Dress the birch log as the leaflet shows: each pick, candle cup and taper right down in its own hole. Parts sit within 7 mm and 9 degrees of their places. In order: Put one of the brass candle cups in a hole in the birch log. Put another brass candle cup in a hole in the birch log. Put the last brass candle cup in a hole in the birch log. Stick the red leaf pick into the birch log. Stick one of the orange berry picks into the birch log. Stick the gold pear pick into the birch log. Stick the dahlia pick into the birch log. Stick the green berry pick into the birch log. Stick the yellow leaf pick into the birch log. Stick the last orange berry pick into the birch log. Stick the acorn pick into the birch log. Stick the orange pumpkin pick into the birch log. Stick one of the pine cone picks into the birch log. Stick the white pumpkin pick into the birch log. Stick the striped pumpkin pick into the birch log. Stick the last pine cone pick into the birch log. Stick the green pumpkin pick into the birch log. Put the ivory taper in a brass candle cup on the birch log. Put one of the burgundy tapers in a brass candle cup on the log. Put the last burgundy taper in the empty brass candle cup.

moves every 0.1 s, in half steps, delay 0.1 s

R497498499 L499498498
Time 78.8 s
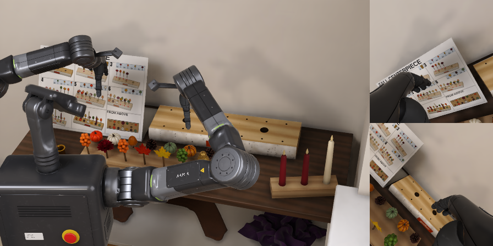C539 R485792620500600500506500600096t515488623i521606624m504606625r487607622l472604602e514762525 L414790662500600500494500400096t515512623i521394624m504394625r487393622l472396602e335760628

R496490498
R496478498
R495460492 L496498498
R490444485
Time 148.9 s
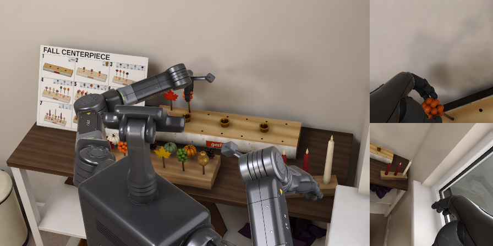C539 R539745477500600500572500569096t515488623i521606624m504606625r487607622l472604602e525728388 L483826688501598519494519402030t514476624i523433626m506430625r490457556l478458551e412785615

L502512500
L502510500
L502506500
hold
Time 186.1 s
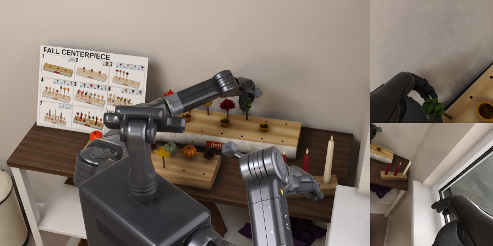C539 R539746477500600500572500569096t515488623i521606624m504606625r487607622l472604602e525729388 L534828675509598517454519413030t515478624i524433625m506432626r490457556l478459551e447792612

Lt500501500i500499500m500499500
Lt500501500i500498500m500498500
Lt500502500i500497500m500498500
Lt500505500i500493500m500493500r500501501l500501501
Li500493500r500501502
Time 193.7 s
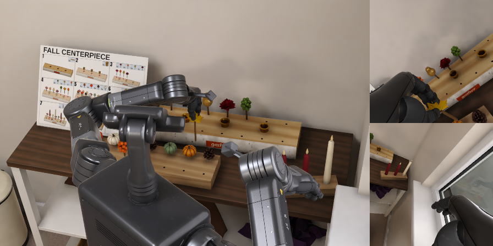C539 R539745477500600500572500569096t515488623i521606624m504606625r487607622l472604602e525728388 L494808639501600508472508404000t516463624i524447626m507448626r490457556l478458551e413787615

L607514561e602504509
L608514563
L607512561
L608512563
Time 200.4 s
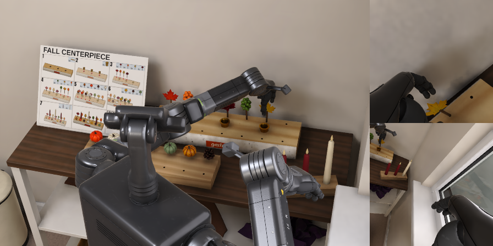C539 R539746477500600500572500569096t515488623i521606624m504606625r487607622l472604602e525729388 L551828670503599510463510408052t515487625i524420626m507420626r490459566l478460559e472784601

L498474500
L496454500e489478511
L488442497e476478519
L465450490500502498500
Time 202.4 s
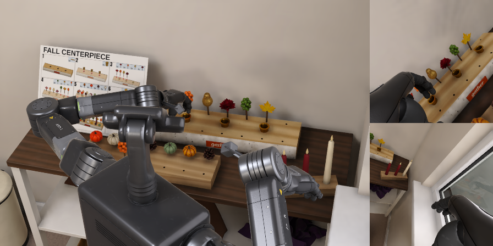C539 R539745477500600500572500569096t515488623i521606624m504606625r487607622l472604602e525729388 L472817645513597519446523419052t515487625i524420626m507420626r490459566l478460560e375772600

L391500462504508498500e413382405
L391500462504508498500e428388397
L391498464504508498500e439400390
L391502464502508498500e453414388
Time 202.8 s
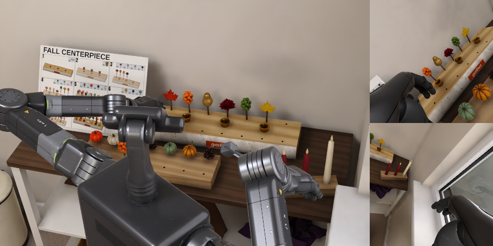C539 R539745477500600500572500569096t515488623i521606624m504606625r487607622l472604602e525728388 L448817637517596521442527423052t515487625i524420626m507420626r490459566l478460560e360751582

L395506463502508500500e462436392
L406514466502508498500
L422524472502506498500
L446532482502504500500
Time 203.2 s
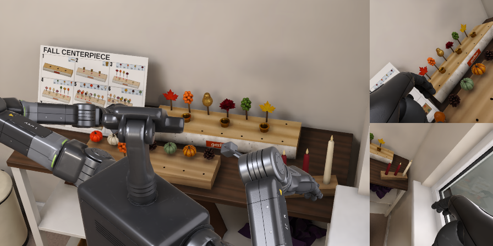C539 R539745477500600500572500569096t515488623i521606624m504606625r487607622l472604602e525728388 L430820631519596522439529426052t515487625i524420626m507420626r490459566l478460560e352743563

L469532491
L488526497
hold
hold
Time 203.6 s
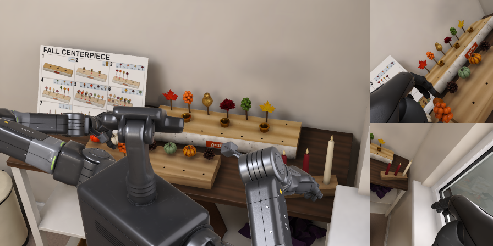C539 R539745477500600500572500569096t515488623i521606624m504606625r487607622l472604602e525728388 L427824630519596522439529427052t515487625i524420626m507420626r490459566l478460560e350747560

hold
hold
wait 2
L506498501
hold
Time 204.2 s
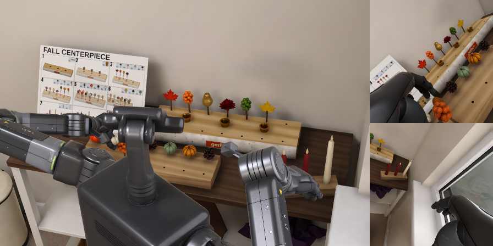C539 R539745477500600500572500569096t515488623i521606624m504606625r487607622l472604602e525728388 L427824630519596522439529427052t515487625i524420626m507420626r490459566l478460560e350746561

hold
hold
L504514502500502500500t500496500i500504500m500504500
L505528506t500495500i500505500m500505500
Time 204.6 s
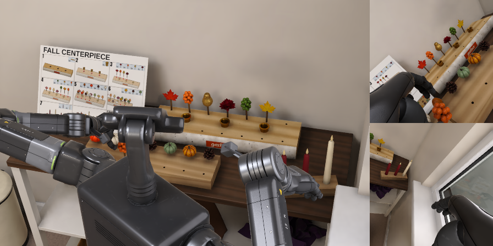C539 R539745477500600500572500569096t515488623i521606624m504606625r487607622l472604602e525728388 L428825630519596522438529427050t515486625i524421626m507421626r490459566l478460560e350747561

L505534506t500495500i500505500m500505500
L505530506t500495500i500506500m500505500
L504522504t500496500i500506500m500505500
L504516502t500495500i500506500m500505500
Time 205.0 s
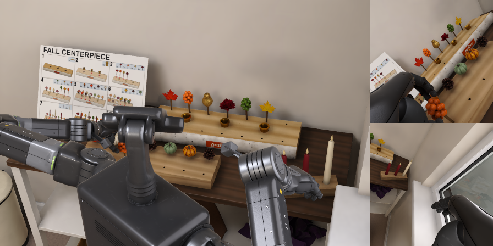C539 R539745477500600500572500569096t515488623i521606624m504606625r487607622l472604602e525728388 L429831631519596522438529427035t515479625i524430626m507428626r490459566l478460560e350753563

Lt500495500i500506500m500506500
Lt500498500i500506500m500506500
Lt500497499i500502499m500501499
Lt501491498i499504498m499503498r500500498l501500499
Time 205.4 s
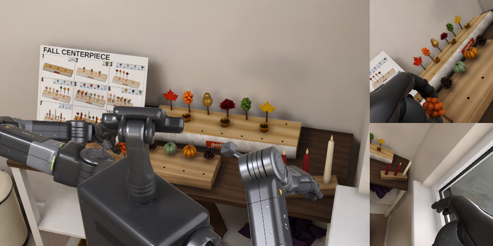C539 R539745477500600500572500569096t515488623i521606624m504606625r487607622l472604602e525728388 L429832631519596522438529427032t515478625i524432626m507431626r490459566l478460560e349754563

Lt501485497i499506498m499505498r500500497l501500497
Lt502484496i499508498m499507497
L502488500m500507498r500500497l501500497
L502474502r500500497l500500498
L502452502t501486497l500500498
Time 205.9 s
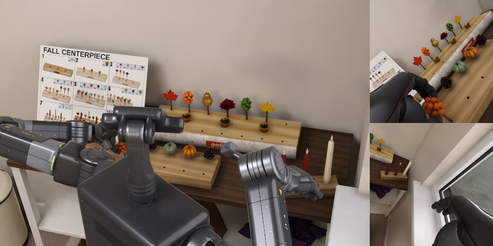C539 R539745477500600500572500569096t515488623i521606624m504606625r487607622l472604602e525728388 L428830631519596522438529427030t515476624i524432625m506431625r490460562l479460556e350753563

L504434502r500500497l500500498
L516414500
L532402500r500500497l500499498
L564410501
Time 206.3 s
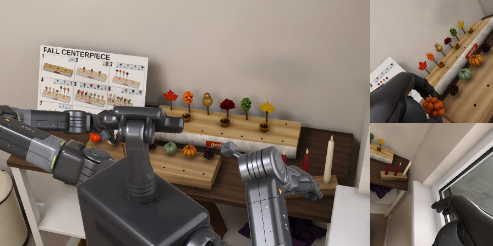C539 R539745477500600500572500569096t515488623i521606624m504606625r487607622l472604602e525728388 L430818631519596522438529427030t515477624i524432625m506431625r491460559l479460554e354738561

L591430502
L613458504r499499499l500499498
L621478505
L625492506
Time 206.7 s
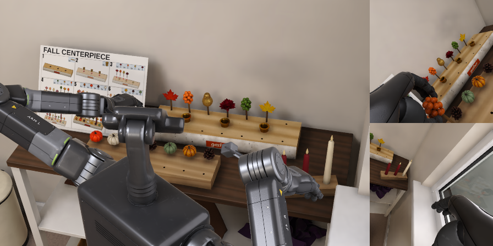C539 R539746477500600500572500569096t515488623i521606624m504606625r487607622l472604602e525728388 L450806631518596522438529427030t515477624i524432625m506431625r490459557l478459551e360736573

L621498507r500499499
L613502505
L603502507
L596502509r500498499
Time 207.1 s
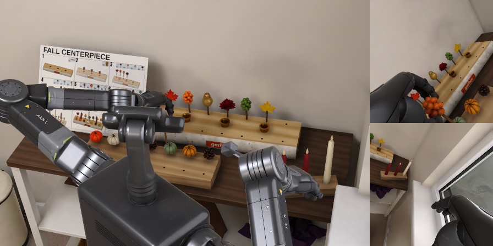C539 R539745477500600500572500569096t515488623i521606624m504606625r487607622l472604602e525728388 L469806631519596522438529427030t515477624i524432625m506431625r490458556l478458551e369761595

L596502513
L604502517e621660561
L615502521
L622502527
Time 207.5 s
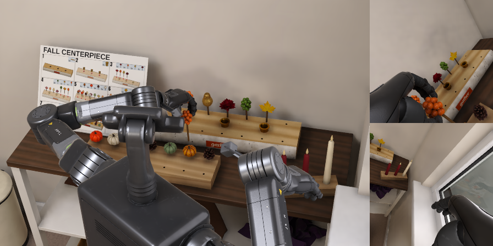C539 R539745477500600500572500569096t515488623i521606624m504606625r487607622l472604602e525728388 L490806635519596522438529427030t515477624i524432625m506431625r490457556l478458551e391791607

L622504531
L619502537
L616502544
L614504550
